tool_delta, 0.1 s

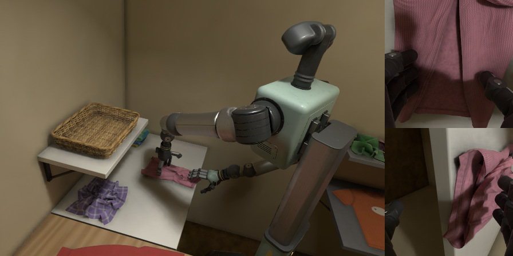R 163 1038 1064, -76 63 16, -61 -78 13, 116, tips 0 -68 145, 23 66 146, 0 66 147, -23 66 146. L -42 1011 1134, -4 100 1, -25 0 -97, 76, tips 0 48 145, 23 -46 147, 0 -46 147, -23 -46 147. Base. Camera 1833, 7 53 84, 99 -13 0

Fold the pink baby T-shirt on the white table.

R506509511500497503499t500500499i500499500m500500500r500500500 L501501502499500500500t500500500i500500500m500500500r500500500 B500500500
